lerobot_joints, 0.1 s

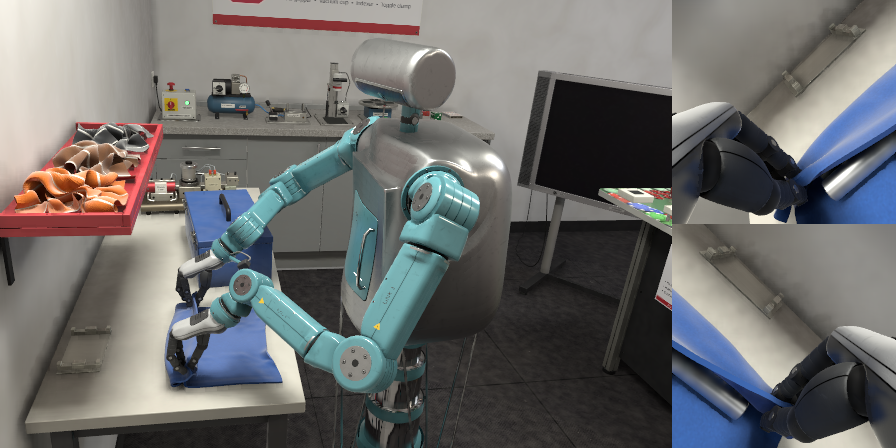R joints 49 39 -74 108 10 -71 74, 495 -155 40, 13 0 -99, 99 -1 13, 0, tips 15 37 126, 20 52 126, 3 50 125. L joints 30 22 -50 104 0 -76 53, 498 105 40, 13 0 -99, -99 1 -13, 0, tips 15 -39 125, 22 -53 126, 4 -52 126. Torso joints 388. Base. Camera 441 1133 768, -21 -91 -37, -98 20 6
{"right_j1.pos": 48.5, "right_j2.pos": 39.1, "right_j3.pos": -74.0, "right_j4.pos": 107.8, "right_j5.pos": 10.4, "right_j6.pos": -70.5, "right_j7.pos": 74.2, "right_grip.pos": 0, "right_thumb_x.pos": 14.8, "right_thumb_y.pos": 36.8, "right_thumb_z.pos": 125.5, "right_index_x.pos": 20.5, "right_index_y.pos": 51.5, "right_index_z.pos": 125.9, "right_middle_x.pos": 3.4, "right_middle_y.pos": 50.2, "right_middle_z.pos": 125.3, "left_j1.pos": 30.5, "left_j2.pos": 21.8, "left_j3.pos": -49.8, "left_j4.pos": 104.0, "left_j5.pos": -0.5, "left_j6.pos": -75.8, "left_j7.pos": 52.7, "left_grip.pos": 0, "left_thumb_x.pos": 15.4, "left_thumb_y.pos": -39.0, "left_thumb_z.pos": 125.4, "left_index_x.pos": 21.7, "left_index_y.pos": -53.3, "left_index_z.pos": 126.3, "left_middle_x.pos": 4.4, "left_middle_y.pos": -51.7, "left_middle_z.pos": 125.8, "t1.pos": 387.5, "forward.pos": 0.0, "left.pos": 0.0, "turn_left.pos": 0.0}

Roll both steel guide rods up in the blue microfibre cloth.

{"right_j1.pos": 49.0, "right_j2.pos": 39.0, "right_j3.pos": -73.7, "right_j4.pos": 107.5, "right_j5.pos": 11.0, "right_j6.pos": -70.5, "right_j7.pos": 73.8, "right_grip.pos": 0, "right_thumb_x.pos": 17.2, "right_thumb_y.pos": 58.4, "right_thumb_z.pos": 118.4, "right_index_x.pos": 19.5, "right_index_y.pos": 36.3, "right_index_z.pos": 120.1, "right_middle_x.pos": 4.2, "right_middle_y.pos": 44.6, "right_middle_z.pos": 122.3, "left_j1.pos": 31.0, "left_j2.pos": 21.5, "left_j3.pos": -49.6, "left_j4.pos": 103.9, "left_j5.pos": -0.1, "left_j6.pos": -76.1, "left_j7.pos": 52.4, "left_grip.pos": 0, "left_thumb_x.pos": 17.2, "left_thumb_y.pos": -58.4, "left_thumb_z.pos": 118.5, "left_index_x.pos": 20.5, "left_index_y.pos": -40.4, "left_index_z.pos": 121.1, "left_middle_x.pos": 4.7, "left_middle_y.pos": -45.4, "left_middle_z.pos": 122.8, "t1.pos": 387.5, "forward.pos": -0.2, "left.pos": 0.0, "turn_left.pos": 0.0}
